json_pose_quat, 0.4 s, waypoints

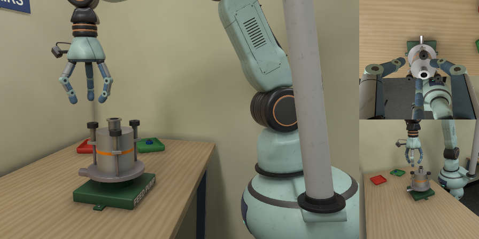R 438 165 266, -1 0 -100, -52 -85 1, 57, tips 0 -41 147, 29 17 147, -29 17 147. Base. Camera 26 799 356, 25 -95 -20, -97 -26 0
{"arm": {"position": [0.438, 0.165, 0.266], "rotation": [0.002, 0.962, -0.271, -0.002], "gripper": 0.057, "thumb": [0.000, -0.041, 0.147], "index": [0.029, 0.017, 0.147], "middle": [-0.029, 0.017, 0.147]}, "base": [0.000, 0.000, 0.000]}

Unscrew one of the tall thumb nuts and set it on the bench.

{"arm": {"position": [0.444, 0.152, 0.248], "rotation": [0.001, 0.880, -0.476, -0.003], "gripper": 0.026, "thumb": [0.000, -0.025, 0.144], "index": [0.011, 0.007, 0.142], "middle": [-0.012, 0.007, 0.142]}}
